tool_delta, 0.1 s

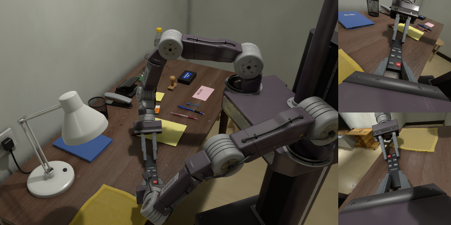R -70 883 859, 9 62 -78, -99 0 -11, 28. L -57 900 746, -9 54 84, 99 0 11, 43. Camera 918, 0 61 79, 100 -1 0

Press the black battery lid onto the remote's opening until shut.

R495500504500499500500 L500500500500500500494
